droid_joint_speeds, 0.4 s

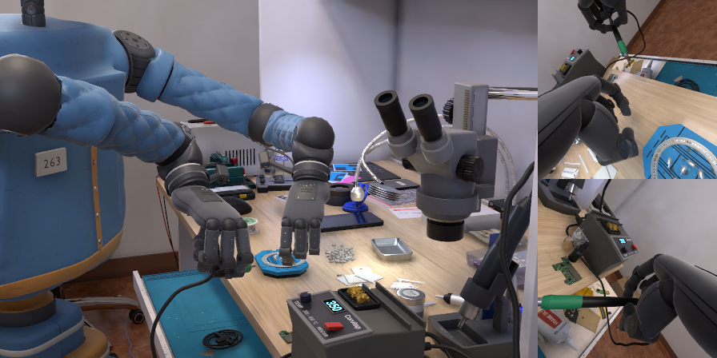R joints 107 21 -113 115 -132 102 -63, 540 -135 93, 13 -25 -96, 90 -38 22, 0, tips 16 35 106, 25 54 108, 6 44 69, -12 33 68. L joints 67 36 -63 97 -102 63 158, 547 95 41, 0 -1 -100, -31 95 -1, 8, tips 17 -29 108, 25 -64 109, 6 -44 75, -13 -40 67. Torso joints 253. Camera 1034 -947 483, -44 86 -25, 89 46 -1

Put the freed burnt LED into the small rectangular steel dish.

[0.00, 0.00, 0.00, 0.00, 0.00, 0.00, 0.00, 1.00, 0.000, 0.000, 0.000, 0.000, 0.000, 0.000, 0.000, 0.000, 0.000, 0.000, 0.000, 0.000, 0.09, -0.39, -0.06, -0.50, 0.04, 0.02, -0.29, 0.91, 0.000, 0.000, 0.000, 0.000, 0.000, 0.000, 0.000, 0.000, 0.000, 0.000, 0.000, 0.000, 0.000]
